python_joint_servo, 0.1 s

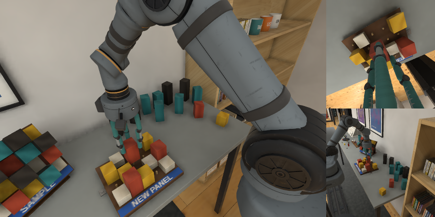R joints -69 55 37 98 -14 53 -13, 494 244 125, 0 0 -100, 24 -97 0, 51. Torso joints 832. Base. Camera 89 398 557, 65 -50 -57, -63 -77 -5
arm.servo_j([-1.210, 0.958, 0.641, 1.705, -0.248, 0.928, -0.232])
arm.gripper.move(0.051)
torso.move(0.832)
base.move(0.000, 0.000, 0.000)

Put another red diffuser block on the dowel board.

arm.servo_j([-1.218, 0.966, 0.664, 1.715, -0.235, 0.887, -0.221])
arm.gripper.move(0.032)
